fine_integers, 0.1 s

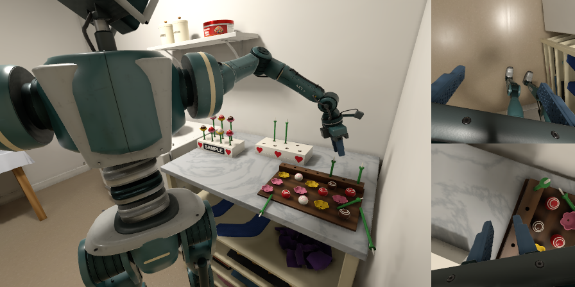R -22 -737 143, -14 -29 -95, -87 49 -1, 30. L 474 317 269, 0 0 -100, 0 -100 0, 110. Base. Camera -513 -33 508, 87 -32 -38, -38 -92 -8
-2222,-73689,14275,14469,-24640,2545,3042,47363,31710,26872,31405,13,-17,11000,0,0,0

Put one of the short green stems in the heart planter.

-7261,-74037,15126,12808,-27247,954,3042,47334,31713,26896,31414,15,-4,11000,-3,-8,0
